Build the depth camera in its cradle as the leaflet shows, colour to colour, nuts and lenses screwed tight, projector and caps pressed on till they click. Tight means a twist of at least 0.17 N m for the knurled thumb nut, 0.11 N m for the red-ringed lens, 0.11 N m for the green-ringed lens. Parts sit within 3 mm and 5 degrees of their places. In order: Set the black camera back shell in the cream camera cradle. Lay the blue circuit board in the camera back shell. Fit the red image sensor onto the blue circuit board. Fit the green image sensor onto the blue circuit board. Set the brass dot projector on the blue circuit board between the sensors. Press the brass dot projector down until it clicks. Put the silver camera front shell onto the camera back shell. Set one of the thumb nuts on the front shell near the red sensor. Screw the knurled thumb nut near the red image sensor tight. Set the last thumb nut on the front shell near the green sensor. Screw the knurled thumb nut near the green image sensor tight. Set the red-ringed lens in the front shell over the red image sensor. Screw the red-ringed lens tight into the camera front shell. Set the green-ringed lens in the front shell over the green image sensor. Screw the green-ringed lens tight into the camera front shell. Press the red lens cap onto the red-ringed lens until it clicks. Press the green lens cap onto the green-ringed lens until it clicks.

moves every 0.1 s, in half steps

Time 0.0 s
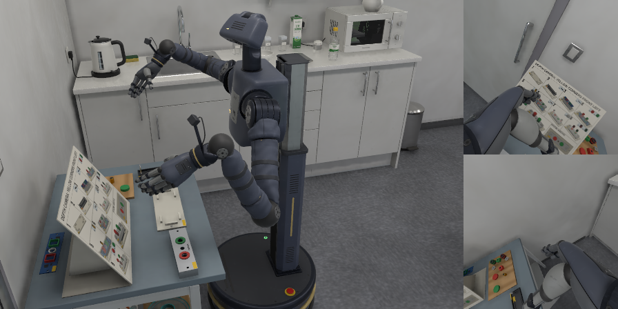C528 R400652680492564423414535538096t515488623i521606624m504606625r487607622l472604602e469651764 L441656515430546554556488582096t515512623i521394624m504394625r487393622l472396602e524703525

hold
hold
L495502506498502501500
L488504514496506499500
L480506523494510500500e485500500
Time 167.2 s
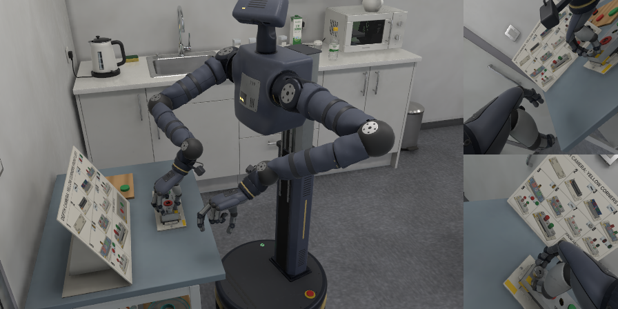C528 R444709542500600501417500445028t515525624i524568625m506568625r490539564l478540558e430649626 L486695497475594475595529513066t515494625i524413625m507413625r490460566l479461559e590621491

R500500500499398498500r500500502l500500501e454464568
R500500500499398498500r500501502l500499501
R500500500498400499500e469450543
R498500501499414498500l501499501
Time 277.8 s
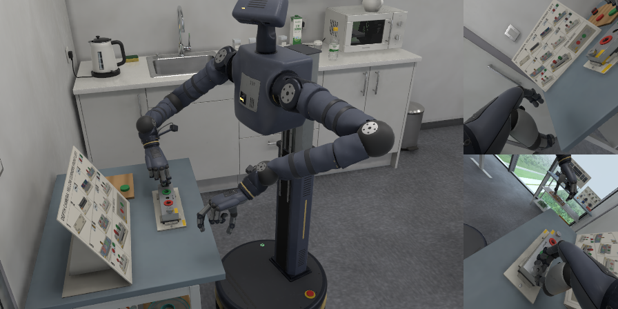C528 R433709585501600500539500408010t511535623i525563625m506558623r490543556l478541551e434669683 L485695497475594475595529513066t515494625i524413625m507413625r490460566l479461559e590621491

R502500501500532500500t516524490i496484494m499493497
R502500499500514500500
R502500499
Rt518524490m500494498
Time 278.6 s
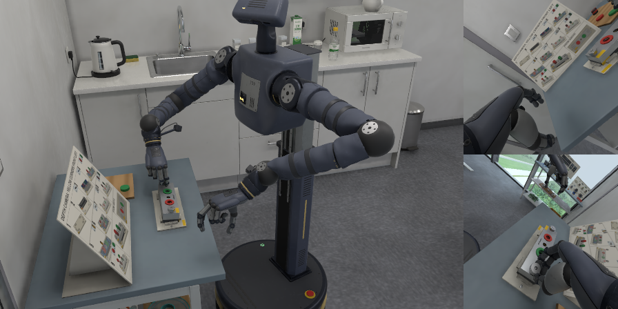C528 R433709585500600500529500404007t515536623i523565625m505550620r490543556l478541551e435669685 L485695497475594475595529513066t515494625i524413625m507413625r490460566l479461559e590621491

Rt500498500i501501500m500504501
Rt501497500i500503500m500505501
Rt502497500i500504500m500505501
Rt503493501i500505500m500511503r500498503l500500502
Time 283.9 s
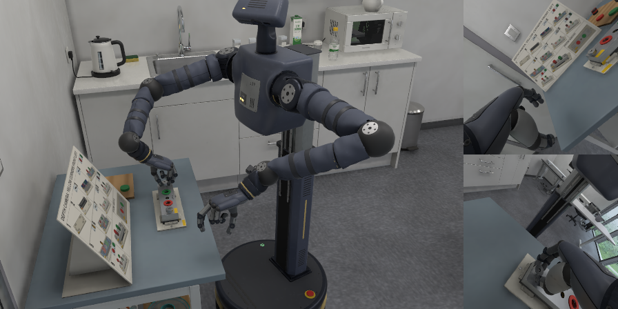C528 R433709585500600500594500535013t509535623i524563625m505563625r490540560l479540554e419640647 L486695496475594475595529513066t515494625i524413625m507413625r490460566l479461559e590621491

R501498502498520501500t512526489r500501497l500501498
R501498502500534500500
R501498502500528500500t513526489i497486495r500501498l500501498
hold
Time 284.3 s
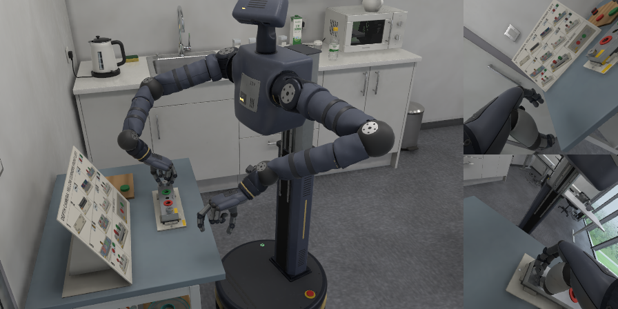C528 R433709585500600500598500519013t509535623i525563625m506563625r490541557l478541552e418641651 L485695497475594475595529513066t515494625i524413625m507413625r490460566l479461559e590621491

Rt514526489r500501499l500501499
hold
R502500499t510521492i497490497m500490496
Rt501507498i499497499m500496499l500499500
Rt497500500i500501500m500501500
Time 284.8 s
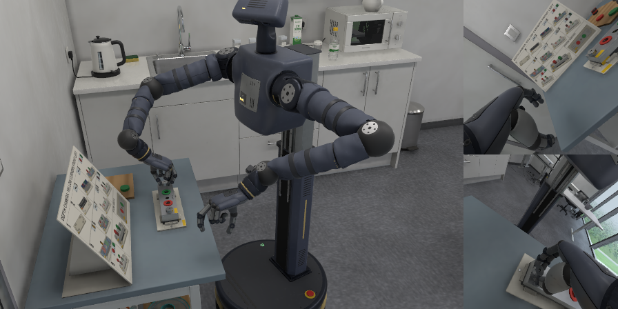C528 R433709585500600500598500518014t512534624i525562625m506564625r490542556l478542551e418641651 L485695497475594475595529513066t515494625i524413625m507413625r490460566l479461559e590621491

Rt498498500i500502500m500502500
Rt499498500i500504500m500503500
Rt499497499i500504500m500504500
Rt502493500i499506500m500504500r500499504l501498502
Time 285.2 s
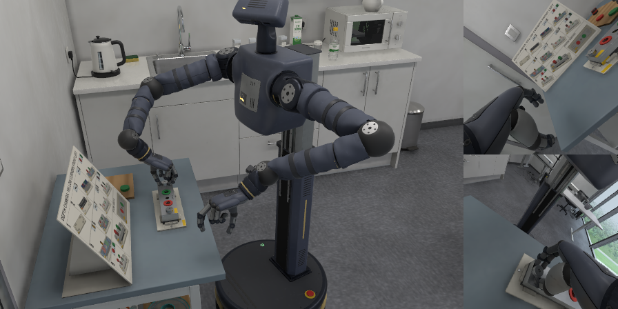C528 R433709585500600500598500518021t510531624i525566625m506567625r490542556l478541551e418641651 L486695497475594475595529513066t515494625i524413625m507413625r490460566l479461559e590621491

Rt504494500i499503500m501501500l501498505
Ri499500500r500499507
Rt503499500
Rr500500504l500500502
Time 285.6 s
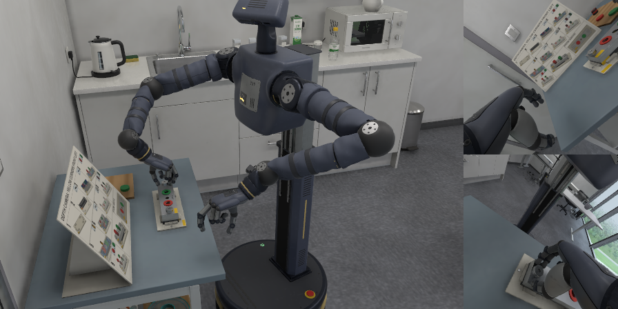C528 R433709585500600500598500518028t514525624i524568625m506568625r490540563l479539556e418641651 L486695497475594475595529513066t515494625i524413625m507413625r490460566l479461559e590621491

hold
Rr500500502l500500502
hold
Rl501500502
hold
R500500500500498500500
Rl500500501
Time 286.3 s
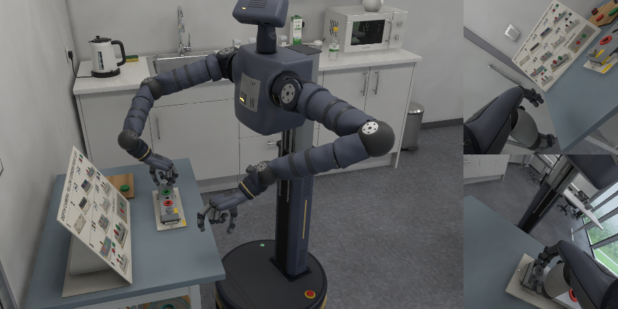C528 R433709585500600500598500519028t515525624i524568625m506568625r490540566l479539559e418641651 L486695497475594475595529513066t515494625i524413625m507413625r490460566l479461559e590621491

R500500500500496500500
R500498500500492500500
R500498500500474500500
R502500499500454500500
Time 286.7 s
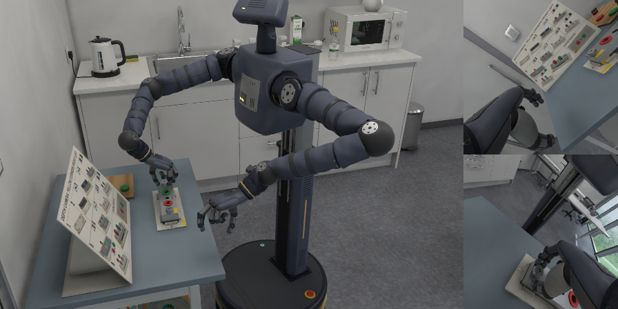C528 R433709585500600500595500532028t515525624i524568625m506568625r490540566l479539560e418640649 L486695497475594475595529513066t515494625i524413625m507413625r490460566l479461559e590621491

R501500498500444500500
R499500498502440499500
R500500500500438500500
R502500501501438502500
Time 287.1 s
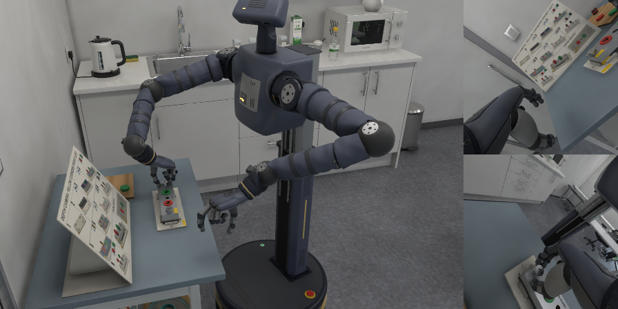C528 R433709585500600500571500570028t515525624i524568625m506568625r490540566l479539560e420639640 L486695496475594475595529513066t515494625i524413625m507413625r490460566l479461559e590621491

R502500499501440502500
R500498500502448499500
R500498500502468499500
hold
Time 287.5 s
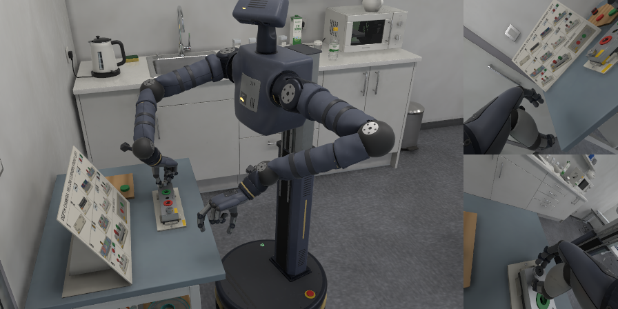C528 R433709585500600501546499589028t515525624i524568625m506568625r490540566l479539560e422637634 L486695496475594475595529513066t515494625i524413625m507413625r490460566l479461559e590621491

hold
hold
Rt500504500i500496500m500495500
R500500500498502501500
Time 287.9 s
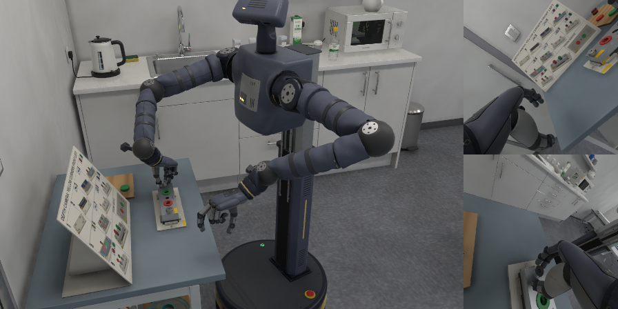C528 R433709585500600500547500588024t515527624i524566625m507566625r490540566l479539560e422637634 L486695497475594475595529513066t515494625i524413625m507413625r490460566l479461559e590621491

R500500500498504501500t500504500i500496500m500495500
R500500500500506500500t500504500i500496500m500501500
R500502500500508500500i500495500
R500502500500516500500t500504500i499500500
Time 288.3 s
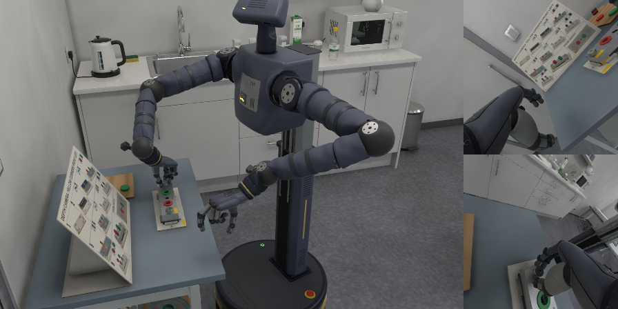C528 R433709585500600500551500586019t515531624i524563626m507566626r490540566l479539560e422637635 L486695497475594475595529513066t515494625i524413625m507413625r490460566l479461559e590621491

R500500500500536500500t501504499i499497499m500495499
R500500500500558500500t502515495i498492497m499490496r500500498l500501498
R500500500500582500500t504524490i498486495m499486494r500500497l501500497
R500500500498596499500m499488495l501500497
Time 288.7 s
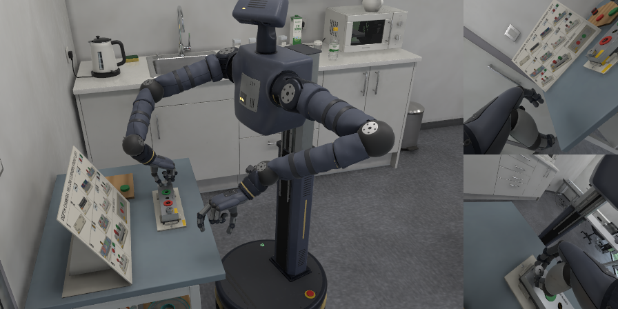C528 R433709585499600501586500552014t511533623i524562625m506564625r490540563l479539557e420640641 L485695497475594475595529513066t515494625i524413625m507413625r490460566l479461559e590621491

R501500502498582499500t507525490i498485495m499487495r500500497l501500497
R500498500500558500500t511528488i497485494m499485493r500500497
R501498498500530500500t513529488m499483493l500500498
Rt514529487r500500497l500500498
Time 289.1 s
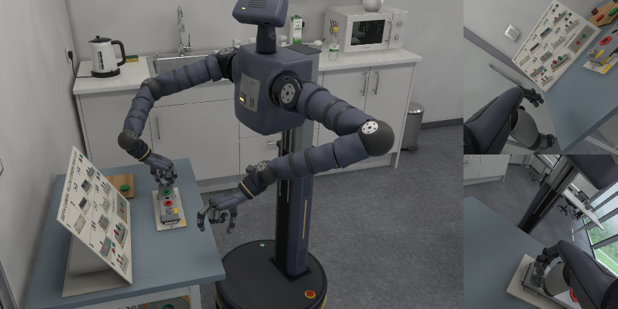C528 R433709585500600500598500518012t508534623i525560624m505563625r491540560l479539555e418641651 L485695497475594475595529513066t515494625i524413625m507413625r490460566l479461559e590621491

Rl500500498
hold
Rt509522491i497490496m501488495r500501499
Rt503508498i499496499m500496499r500501500
Rt499499500i500501500m500501500r500500501l500500501
R501498498500500500500t499498500i500502500m499502500
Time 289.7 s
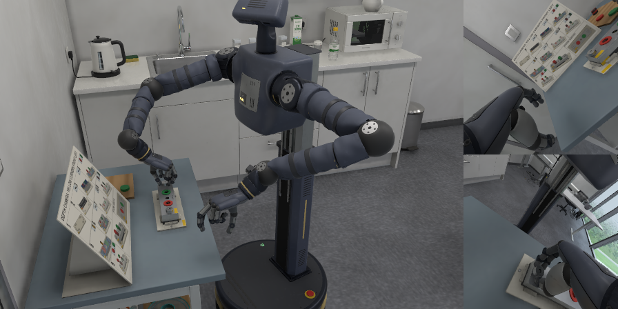C528 R433709585500600500598500518016t510532623i525561625m505565625r491541559l479539553e418641651 L486695497475594475595529513066t515494625i524413625m507413625r490460566l479461559e590621491

Rt500497500i500503500m500503500
Rt500497500i500503500m500504500
R500500500t500497500i500503500m500502500
hold
hold
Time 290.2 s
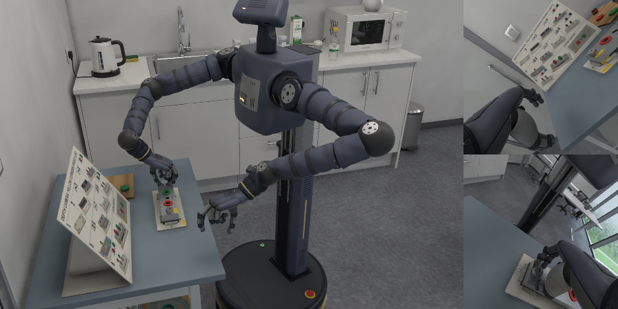C528 R433709585500600500598500518023t510528623i525566625m505568625r491540559l479539554e418641651 L486695497475594475595529513066t515494625i524413625m507413625r490460566l479461559e591621491

Rt502498500i499501500r500500502l500500502
Rt503498501i499501500m501500500r500499503l500499502
Rt504498501i499502500l501499503
Rm501500500r499500502
Rm501500500r499500502l500500502
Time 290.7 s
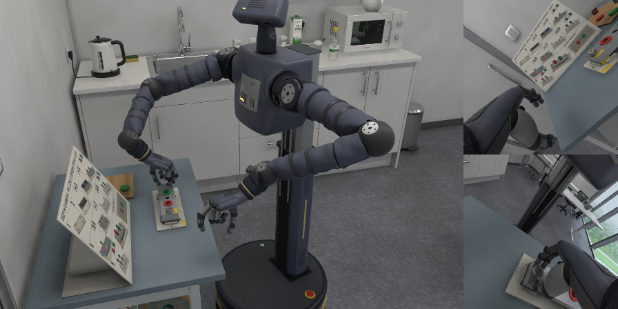C528 R433709585500600500598500518027t514526624i524568625m506568625r490540563l479538557e418641651 L486695497475594475595529513066t515494625i524413625m507413625r490460566l479461559e590621491

Rr500500502
Rr500500502l500500501
Rt501500500r500500502l500500501
hold
Rr500501501l500501501
hold
R500496500t500495500i500505501m500505500
R498478501498502501500t500494500i500506501m500506500
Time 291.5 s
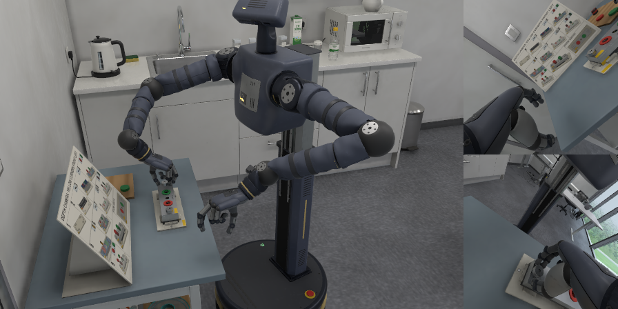C528 R433709585500600500598500518029t515525624i524569625m506569625r490541566l478539559e418641651 L486695497475594475595529513066t515494625i524413625m507413625r490460566l479461559e590621491

R491460505495506504500
R469466516484524511500
R447484526475542520500
R431496535469552522500e500484617
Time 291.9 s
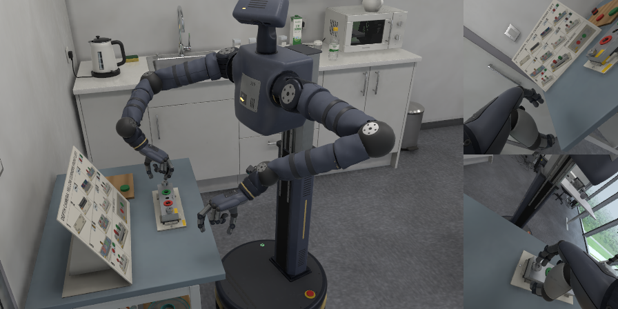C528 R427703587491599491600509501039t515520624i524574626m506574625r490541566l478539559e416637664 L486695496475594475595529513066t515494625i524413625m507413625r490460566l479461559e590621491

R425500535470556519500
R420502532472558512500
R419502529475560507500
R411504525480562502500
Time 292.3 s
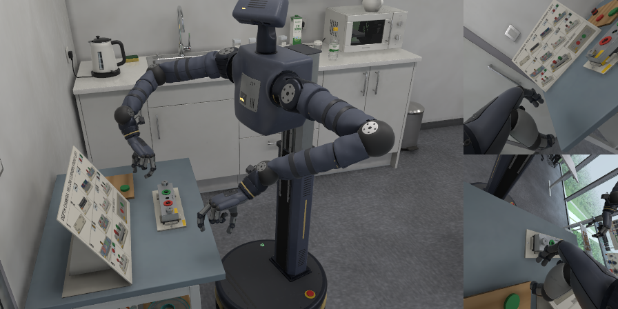C528 R409703594473594479589515456039t515520624i524574626m506574625r490541566l478539559e419636685 L486695497475594475595529513066t515494625i524413625m507413625r490460566l479461559e590621491

R408502519482564497500
R405504516483564493500
R403502510484564490500
R404504508486564488500
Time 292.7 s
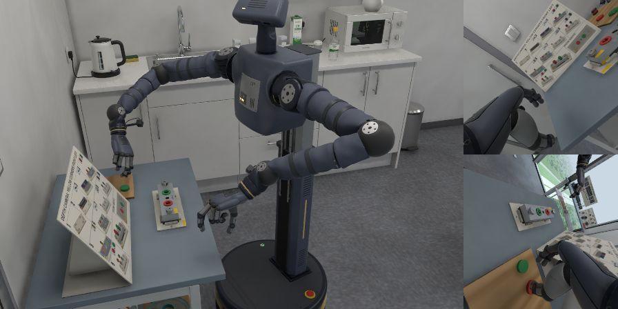C528 R388704597469593482559504419039t515520624i524574626m506574625r490541566l478539559e422638692 L486695497475594475595529513066t515494625i524413625m507413625r490460566l479461559e590621491

R404502506485562486500
R404504508487562485500
R404502506489562484500
R406502505494562479500
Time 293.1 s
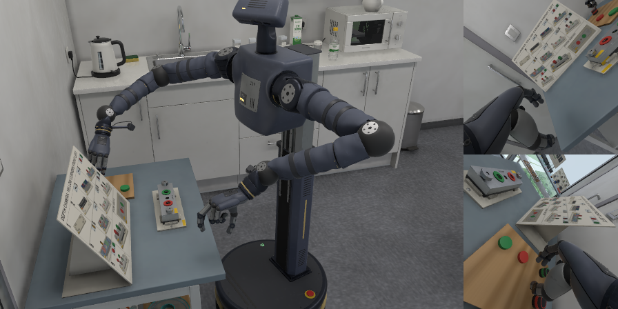C528 R368704599472595487516491402039t515520624i524574626m506574625r490541566l478539559e421640689 L486695497475594475595529513066t515494625i524413625m507413625r490460566l479461559e590621491

R409502504498560473500
R415502503507554467500
R425502500510548464500
R449512499508532472500
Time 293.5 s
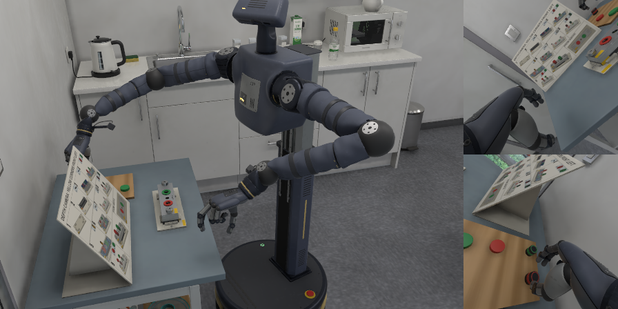C528 R350705601493600497473495404039t515520624i524574626m506574625r490541566l478539559e417639673 L486695497475594475595529513066t515494625i524413625m507413625r490460566l479461559e590621491

R473522500506518484500
R489518499
R498506499502502499500
hold
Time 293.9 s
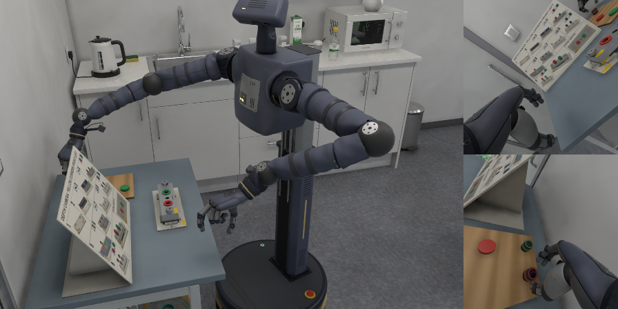C528 R347708601500600500465500406039t515520624i524574626m506574625r490541566l478539559e417640665 L486695497475594475595529513066t515494625i524413625m507413625r490460566l479461559e590621491

hold
R502518499
R502534499
R502538499
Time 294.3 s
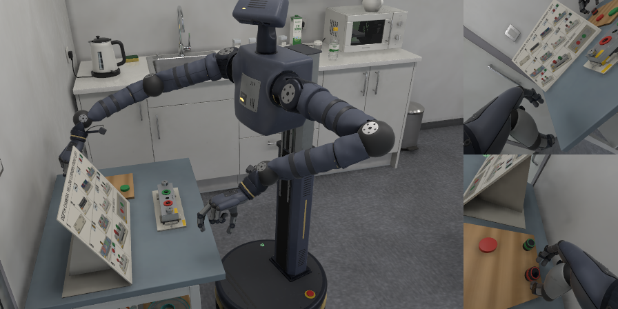C528 R347712601500600500465500406039t515520624i524574626m506574625r490541566l478539559e418642663 L486695497475594475595529513066t515494625i524413625m507413625r490460566l479461559e590621491

R500530500
R500518500
hold
hold
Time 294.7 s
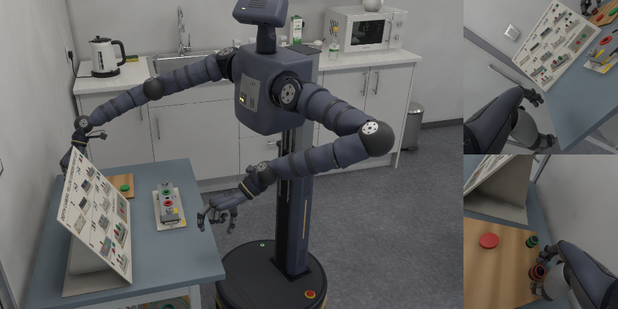C528 R347716601500600500465500406039t515520624i524574626m506574625r490541566l478539559e418644661 L486695497475594475595529513066t515494625i524413625m507413625r490460566l479461559e590621491

hold
Rt500505500i500493500m500495500
hold
Rt500505500i499493499m500495500
Rt500504500i499493499m500495500
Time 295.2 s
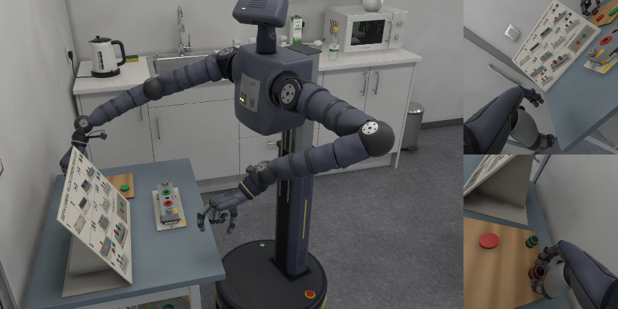C528 R347716601500600500465500406028t515525624i524567626m506569625r490541566l478539559e418644661 L486695497475594475595529513066t515494625i524413625m507413625r490460566l479461559e590621491

Rt500504500i500494500m500495500
Rt500501500i500501500m500495500
Rt500499500i500501500m500494500
Rt500505499i499496499m500498499
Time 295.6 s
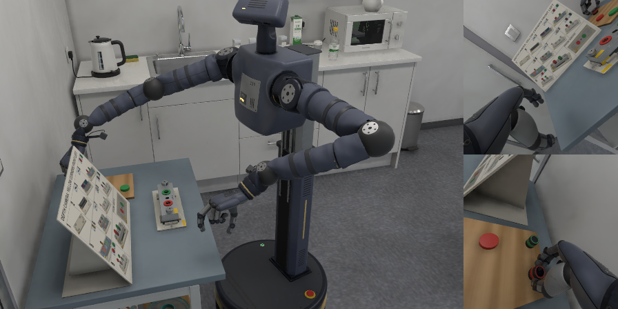C528 R347716601500600500465500406025t515525625i524565626m506565626r490541566l478539559e418644661 L486695497475594475595529513066t515494625i524413625m507413625r490460566l479461559e590621491

Rt501513497i499491498m500495497r500500498l501500498
Rr500500497
Rt501515496l501500497
Ri499493498m499494498r500500497
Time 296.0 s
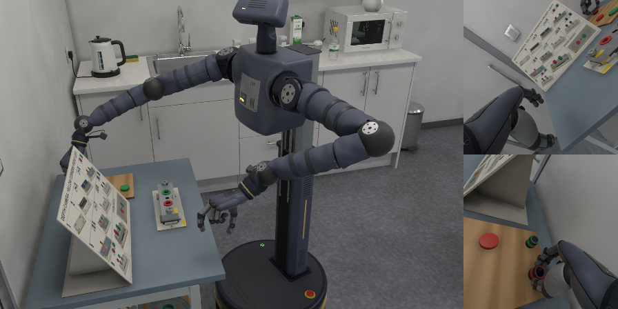C528 R347716601500600500465500406022t515527624i524563625m507564625r490541563l479539557e418644661 L486695497475594475595529513066t515494625i524413625m507413625r490460566l479461559e590621491

Rt501515496i499492498r500500497l501500498
Rr500500497l500500498
Rt502515496r500500497l500500498
R500486500t502516496i498491497m500493497l500500498
